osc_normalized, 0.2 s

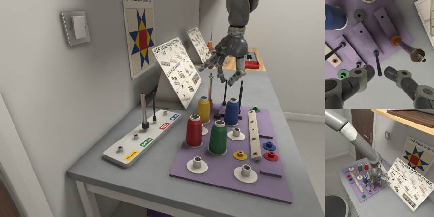R 549 -326 141, 8 -5 -100, 82 -57 10, 15, tips 0 -20 176, 30 125 157, 0 18 178, -30 124 157. Base. Camera 511 503 404, 33 -83 -44, -94 -35 -4

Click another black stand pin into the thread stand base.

[0.002, -0.001, -0.035, 0.000, 0.000, 0.000, 0.92, 0.000, 0.024, 0.000, 0.000, 0.000, 0.000, 0.000, -0.020, 0.000, 0.000, 0.000, 0.000, 0.000, 0.000, 0.000]
